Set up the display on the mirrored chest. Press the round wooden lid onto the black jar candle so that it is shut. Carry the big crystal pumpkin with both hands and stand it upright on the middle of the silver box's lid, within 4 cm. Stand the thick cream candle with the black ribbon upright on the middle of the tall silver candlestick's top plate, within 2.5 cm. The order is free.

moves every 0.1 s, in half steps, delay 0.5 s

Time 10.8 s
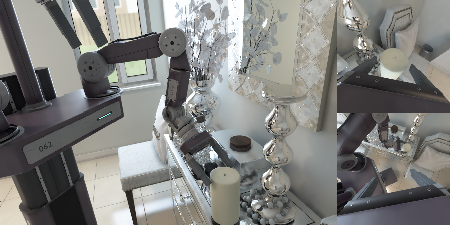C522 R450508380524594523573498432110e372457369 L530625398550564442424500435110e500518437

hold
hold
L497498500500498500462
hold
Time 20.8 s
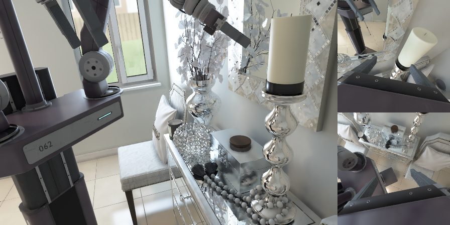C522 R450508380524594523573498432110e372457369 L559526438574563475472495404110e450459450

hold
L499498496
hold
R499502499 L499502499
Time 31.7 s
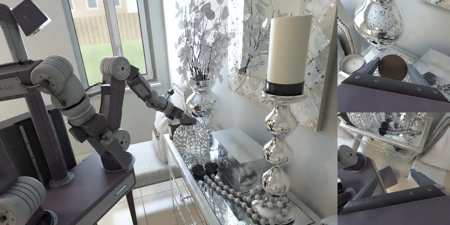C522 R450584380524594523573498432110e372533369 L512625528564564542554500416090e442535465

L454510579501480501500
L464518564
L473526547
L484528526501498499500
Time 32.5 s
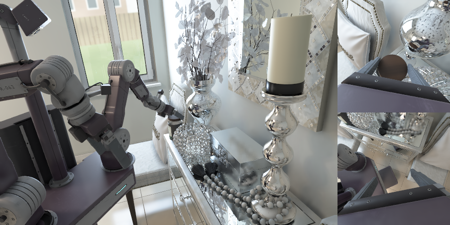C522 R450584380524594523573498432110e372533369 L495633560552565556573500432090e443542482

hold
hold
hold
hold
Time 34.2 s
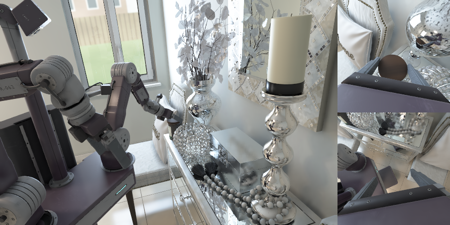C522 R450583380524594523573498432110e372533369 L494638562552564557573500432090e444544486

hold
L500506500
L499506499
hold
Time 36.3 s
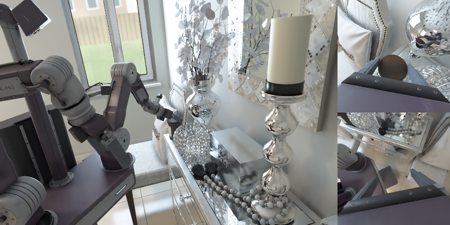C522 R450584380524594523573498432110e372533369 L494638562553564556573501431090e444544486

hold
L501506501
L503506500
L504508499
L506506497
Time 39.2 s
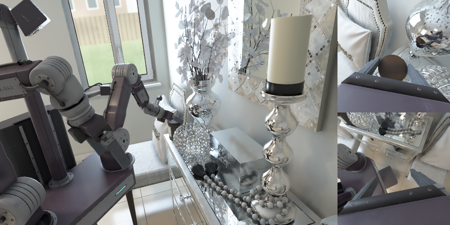C522 R450584380524594523573498432110e372533369 L495639562554562558573500432090e445546488

hold
hold
L500500500500500500520
hold
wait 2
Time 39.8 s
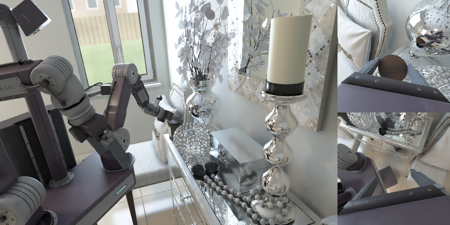C522 R450584380524594523573498432110e372533369 L495639562554562558573500432090e445546488

L500494497
L500482497
L501470499
L501460499
L501460499
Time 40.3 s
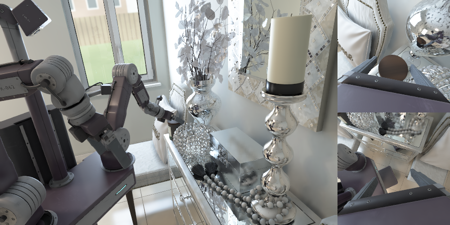C522 R450583380524594523573498432110e372533369 L495640562554562558573500432110e445546488

L501472499
hold
hold
L500500497
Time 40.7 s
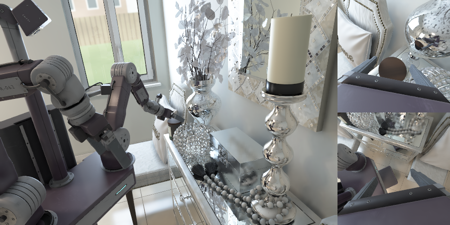C522 R450583380524594523573498432110e372533369 L495635562554562558573500432110e444543485

hold
R508506506504498499460 L507492488505510506460
R526516525511496498460 L522482471516526518460
R542526548520492495460 L535474459525538526460
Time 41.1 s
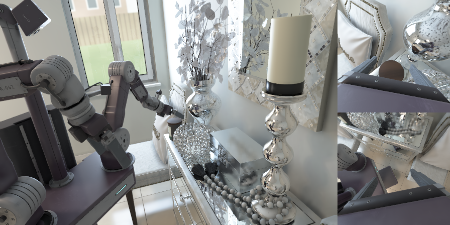C522 R450583380524594523573498432110e372533369 L495631562554562558573500432110e443542483

R556536568527490491460 L540472452530544529472
R562544581530490488475 L541472450532546528500
R561548588532490487500 L540472452532546528500
R556550592529492487500 L540472452532546528500
R552552594526492487500 L538474450533546527500
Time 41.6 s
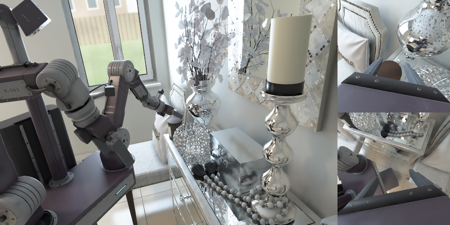C522 R455586386525592531575502434071e375532368 L499628558556562555561514422065e443540479

R549554594522492488500 L538476450533546527500
R546558594519494488500 L540478452533546524500
R544560593516494491500 L543480452533546524500
R541560590513494491500 L544484453535546522500
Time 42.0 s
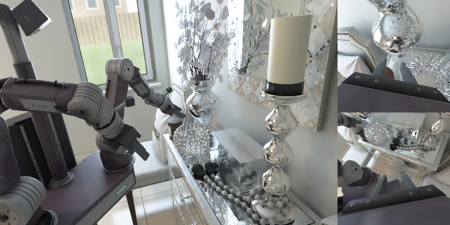C522 R467597404528582550580509441046e385532368 L507623548560562550527544414046e443537472

R538562590510496490500 L543490455535548522500
R538564590509496492500 L544494456533548521500
R537564592507496493500 L542502458533548521500
R535566590506498492500 L542514458532548522500
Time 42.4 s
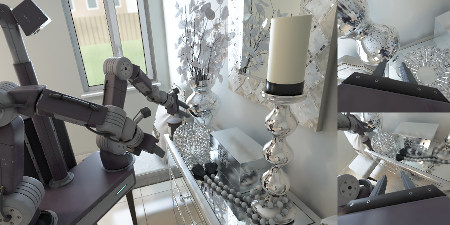C522 R477609424531572562584510446046e399534371 L516618538565561545490566425046e443536467

R532568590506498492500 L541530459529546522500
R530568590506498492500 L537544463525544521500
R530568590505498490500 L525540474516532515500
R530570590506498489500 L509520486507516507500
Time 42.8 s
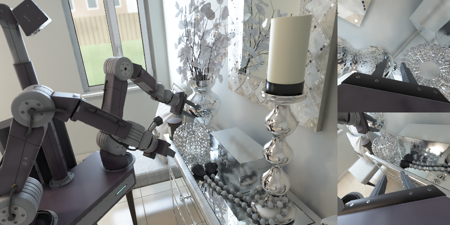C522 R486622444532567567586509450046e414541380 L525617529569562537456577453046e445536465

R525568586506498489500
R521562579506498489500
R518554568507500490500
R515546557506500492500
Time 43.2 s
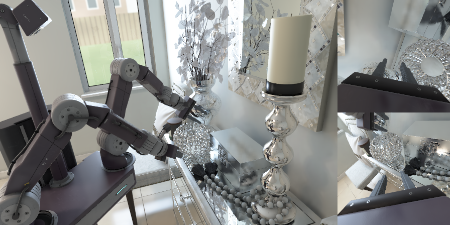C522 R493637463534564569587506452046e426553392 L533625522569566528436575484046e450538469

R510532540504500493500
R505514520 L500498497
hold
hold
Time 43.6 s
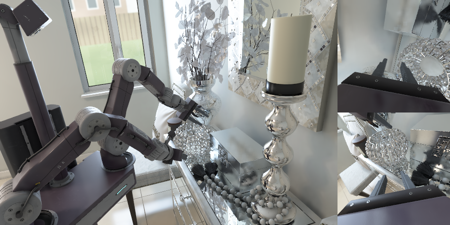C522 R497651480537559572588502453046e433568403 L533625522569567527435574485046e451538469

hold
hold
hold
L497500500
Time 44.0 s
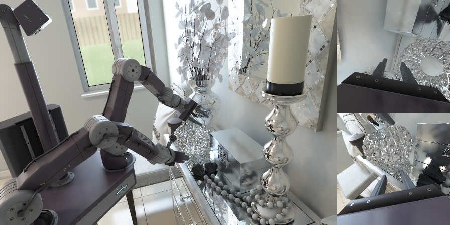C522 R499655485538556573588500453046e434574407 L533625522569567527435574485046e451538469

R499496496
hold
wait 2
R504506516 L506522503
R510514531 L515548508
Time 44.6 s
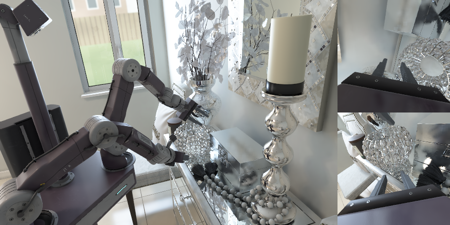C522 R499655485539556573588500453046e434574407 L533625522569567527435574485046e451538469

R516518540 L527560511503502500500
R518516540 L531558512
R517512533 L528546509
R512508524 L522532506
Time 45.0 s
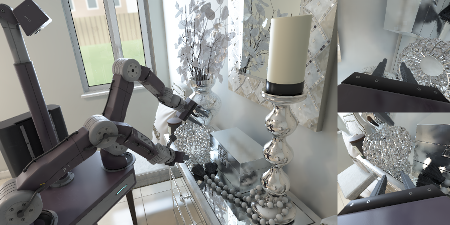C522 R499655485539556573588500453046e434575407 L533626522570567527435574485046e452539470

R505502511 L513516502
hold
hold
hold
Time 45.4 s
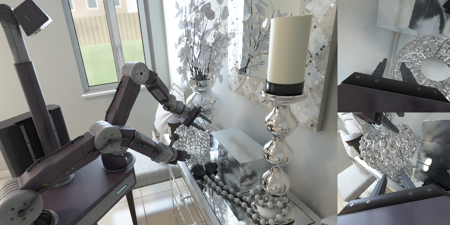C522 R503659494538557573589500454046e436584411 L538638524569567527434574486046e461546477

hold
hold
R496500498
hold
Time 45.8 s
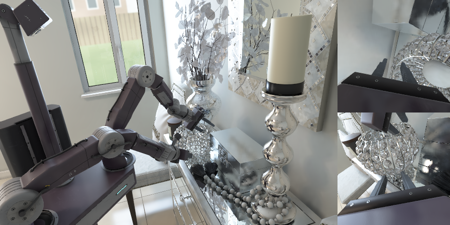C522 R504660496538556573588500453046e436587412 L541642525570566527434574486046e463548478

hold
hold
L499498499500500500460
L499498499500500500460
L499498499500500500460
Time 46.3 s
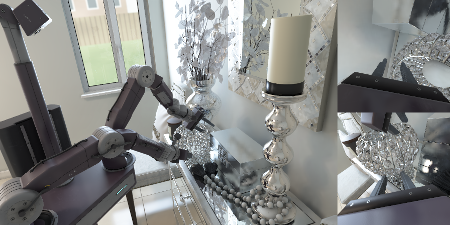C522 R504660496539556573588500453046e436587412 L541642525570566527434574486046e463548478

L499496499501500499486
hold
L501500499500500497500
hold
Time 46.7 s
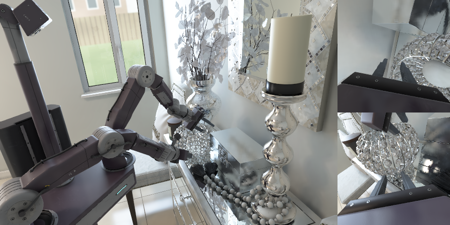C522 R504660496539556573588500453046e436587412 L541642525569567527434574486013e463548479

hold
hold
R500498497
R501496499 L499500499
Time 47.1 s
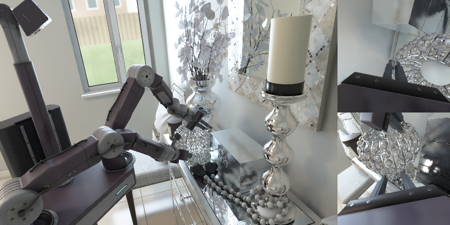C522 R504660496539556573588500453046e436587412 L541641525568568527433573486011e463547478

R501496501 L497502497
R503496503 L494502497
R501494501 L493500496
R499480501 L490488495
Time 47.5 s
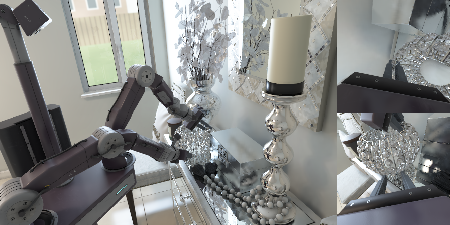C522 R504660496539556573588500453046e436587412 L541641525568568527433573486011e463547478

R493462504 L486472497
R480440505501502499500 L476452495
R469428499 L464434490
R469412488 L461418476499500501500
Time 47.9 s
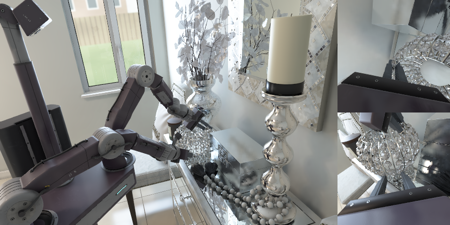C522 R505660496538557573588500453047e436588412 L540641524569567527434573486011e462547478

R475404479503502497500 L467410465499502501500
R487402471503504500500 L483412456
R500406465503506500500 L497418448497504503500
R514414457501508499500 L512424437499506501500
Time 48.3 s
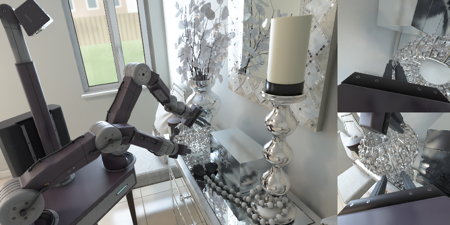C522 R501651497539557572588500453047e433578411 L537633525570566527435575487010e456542474

R523426451503510497500 L524432429499508501500
R534434449503512497500 L535442421499510501500
R543442446501512499500 L544452421496510501500
R550454445501512499500 L551462420496512501500
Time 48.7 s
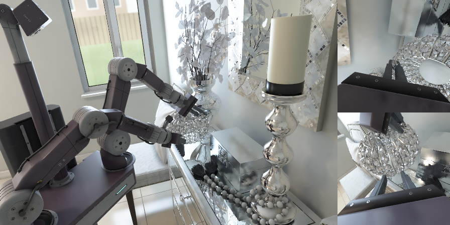C522 R497632490540557571587500451047e427562405 L534614517571566525435575489010e446535463

R551468447503514497500 L555472418497512503500
R557476447503514497500 L559478417499514501500
R557480447501514499500 L562484417499514501500
R558486448501514499500 L566488419497514503500
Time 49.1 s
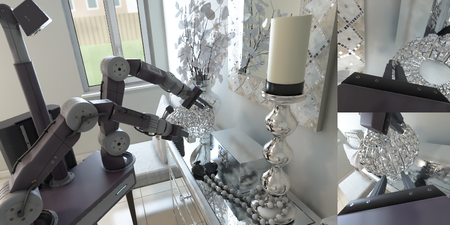C522 R503620479546557568583500444047e424555398 L542602503573565521434575494010e442534457

R560490450501514499500 L569490424497512503500
R564492451500514497500 L572492427499514501500
R562498453500514497500 L573494432499514501500
R561500457501514499500 L573496434499514501500
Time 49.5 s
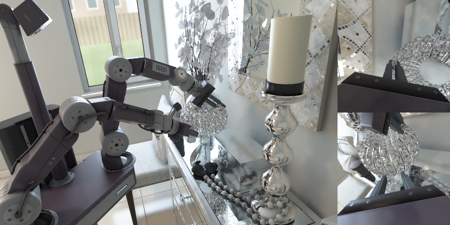C522 R514615467552557563577500436047e426554394 L555598488574565513434575501010e447535456

R559506458501514499500 L571496439500514500500
R554510464500514497500 L563498444500514500500
R549512470500512497500 L547504451500512500500
R537514481500510500500 L530514461500510500500
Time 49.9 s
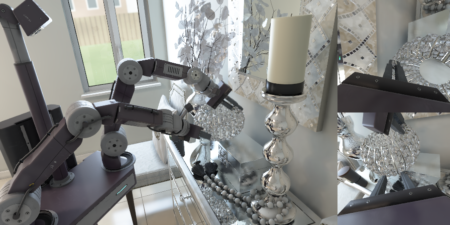C522 R527614457559557558570500429046e431557392 L571597473575566505433574506010e459539455

R529520487500506500500 L516520474
R517520495 L499524482500504503500
R507516502 L490522490
R501506504 L489520494
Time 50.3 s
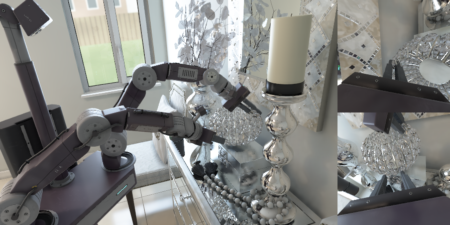C522 R539617450564557552563500423046e437564391 L585599462575566498434575512010e470545454

R500500506500500497500 L490516498497498500500
R501494504
hold
hold
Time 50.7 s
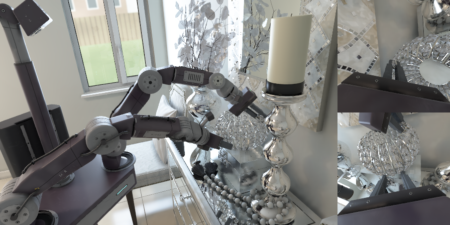C522 R543622448565557550561501421047e441570391 L588603458575566496435574516010e474547454

L492514494499500499536
hold
hold
R498496504
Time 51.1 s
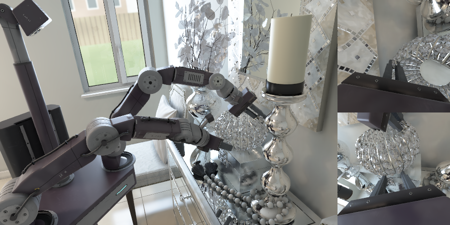C522 R543623448565557550561500421047e441570391 L587603459574567496434574515010e474547454

hold
hold
R489492494 L489488500
R475486482 L476470501
R457478469 L458448501
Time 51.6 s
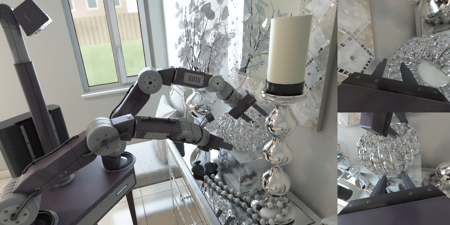C522 R544622449565557550561500421046e441571391 L587605458574567496434574515046e473547453

R440470460 L443432501
R434466455 L432430498
R435468460 L422436490500500500500
R440472465 L418454483
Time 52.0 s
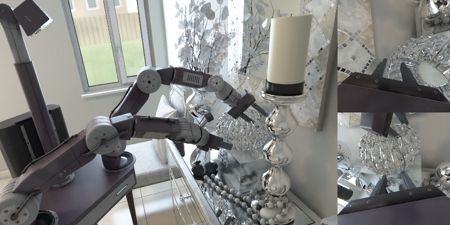C522 R542621447565557550561500421046e439567390 L585603458575566496435574515046e471545453

R447474473 L414478479
R461482482 L419496478
R479492492 L430506481
L451508486500500503500
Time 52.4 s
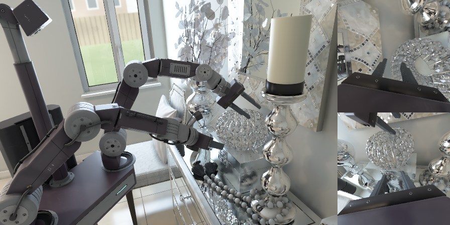C522 R530614439566556550561500421046e429553385 L572589458575566496435575515046e457538452

L476504492
hold
hold
hold
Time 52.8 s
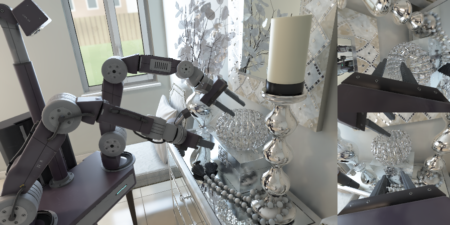C522 R522610435566556550561500421046e422547382 L556587454576565496436575514046e441533450

hold
hold
hold
L496498498
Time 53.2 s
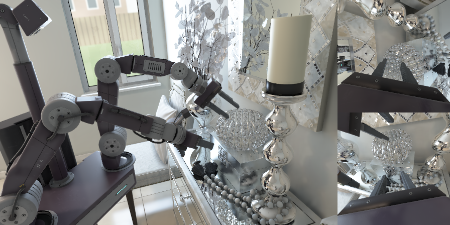C522 R523611436565556550561500421046e423547382 L553588453575566496435574514046e439533449

hold
hold
hold
hold
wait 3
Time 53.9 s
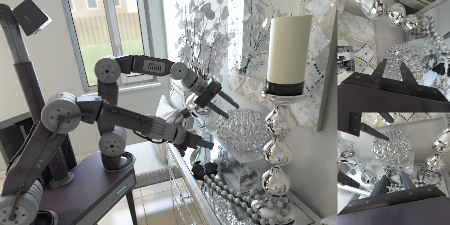C522 R523611436565556550561500421046e423547382 L553588453575566496435574514046e439533449

hold
hold
hold
hold
